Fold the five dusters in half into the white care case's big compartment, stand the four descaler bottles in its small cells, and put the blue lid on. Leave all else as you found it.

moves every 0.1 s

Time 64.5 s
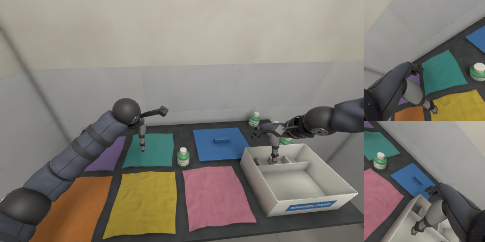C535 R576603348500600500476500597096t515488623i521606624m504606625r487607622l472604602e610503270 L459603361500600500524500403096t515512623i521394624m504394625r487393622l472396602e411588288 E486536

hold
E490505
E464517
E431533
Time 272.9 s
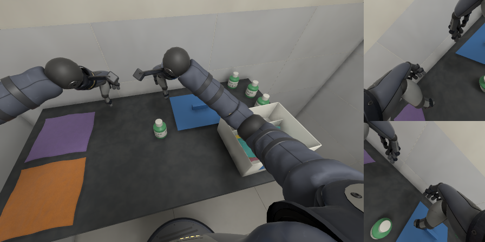C550 R479594371495599515458485590072t515504625i521590625m504590625r487591622l473589609e556594320 L432595362499599515497515401072t515497624i521410625m504409625r487410622l473409609e378556270 E485550

B500500581
B500500578
B500500574
B500500569
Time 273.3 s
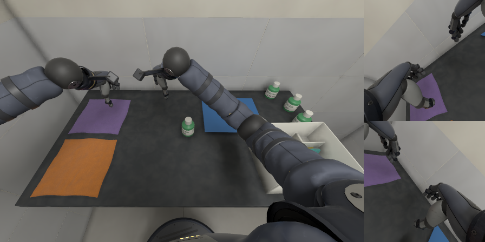C550 R479594371495599515458485590072t515504624i521590625m504590625r487591622l473589609e553594321 L432595362499599515497515401072t515497624i521410625m504409625r487410622l473409609e377556267 E485550

B500500563
B500500556
L502500500 B500500548
R502500500 B500500540
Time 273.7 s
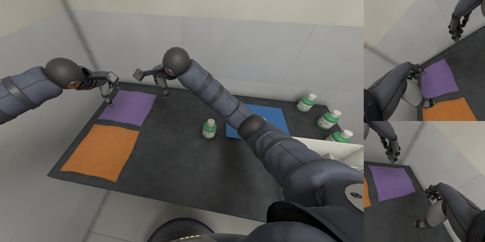C550 R479594371495599515458485590072t515504624i521590625m504590625r487591622l473589609e556594320 L433595362499599515497515401072t515497624i521410625m504409625r487410622l473409609e378556270 E485550

B500500531
L501499501 B500500521
R501500500 B500500511
R502500500 L502499501
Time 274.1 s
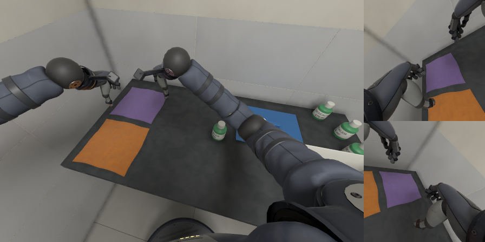C550 R479594371495599515458485590072t515504625i521590625m504590625r487591622l473589609e556594320 L433595362499599515497515401072t515497624i521410625m504409625r487410622l473409609e378556271 E485550

hold
L501500500
hold
hold
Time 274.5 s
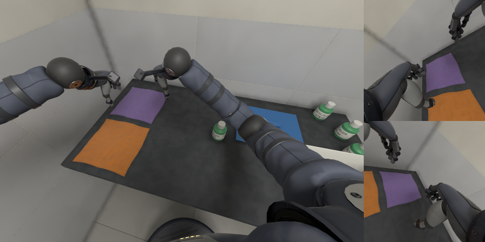C550 R479594371495599515458484590072t515504624i521590625m504590625r487591622l473589609e556594320 L433595362499599515497515401072t515497624i521410625m504409625r487410622l473409609e378556271 E485550

R496502497500501500500 L496502498500501500500
R492505493500503500500t500501500i500499500r500499500 L492505497500502500500t500499500i500501500m500501500l499499500
R487509488499505500500i500499500m500499500 L486509496500503499500
R483512485499507500500l499502499 L482512494499504499500t500498500r500501500
